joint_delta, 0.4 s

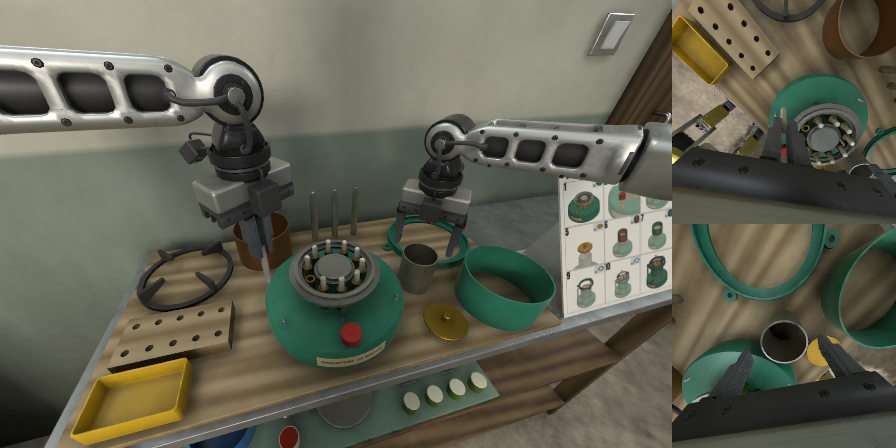R joints 102 48 -104 90 -82 85 -102, 490 -254 128, 0 0 -100, -59 -81 0, 90. L joints 114 21 -102 93 -68 86 -70, 432 48 206, 0 0 -100, 66 -75 0, 9. Torso joints 382. Base. Camera 127 -15 452, 81 -14 -58, -17 -99 0

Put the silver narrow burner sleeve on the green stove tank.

R500500500500500500500500 L477377515389500500516497 B500500500
